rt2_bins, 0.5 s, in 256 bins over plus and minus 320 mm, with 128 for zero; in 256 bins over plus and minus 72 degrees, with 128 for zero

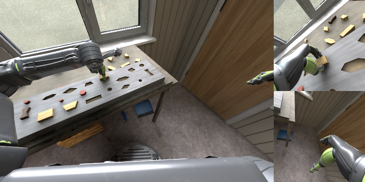R 276 -471 161, 1 0 -100, 99 -16 1, 96, tips 15 -12 123, 21 106 124, 4 106 125, -13 107 122, -28 104 102. L 499 172 72, 5 0 -100, -89 -46 -5, 25, tips 14 -25 124, 25 -64 125, 7 -65 124, -10 -43 56, -22 -42 50. Base. Head -2 51. Camera 93 -5 426, 63 -2 -78, -4 -100 0

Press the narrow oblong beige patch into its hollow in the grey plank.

0 128 128 128 128 128 128 0 128 128 128 128 128 128 128 128 128 128 128 128 128 128 128 128 128 126 128 128 128 229 128 127 127 128 128 128 128 129 128 128 128 128 128 128 128 128 128 128 128 128
